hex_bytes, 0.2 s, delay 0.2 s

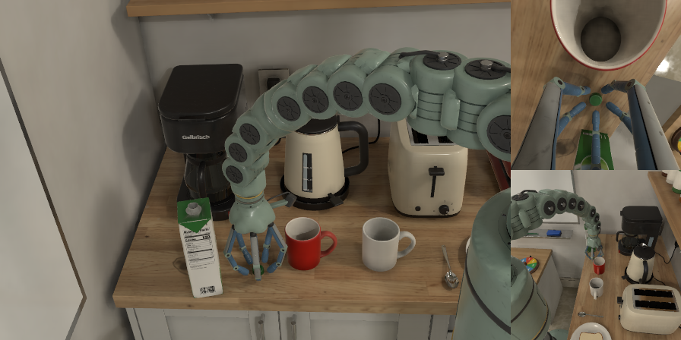R -74 994 973, 0 100 0, -55 0 -84, 42, tips 0 -27 192, 26 -8 192, 16 22 192, -16 22 192, -26 -8 191. Camera 1011, -5 60 80, 100 8 0

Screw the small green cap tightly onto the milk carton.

7FE80481C800800800C42800800800800800800800800800800800800800800800
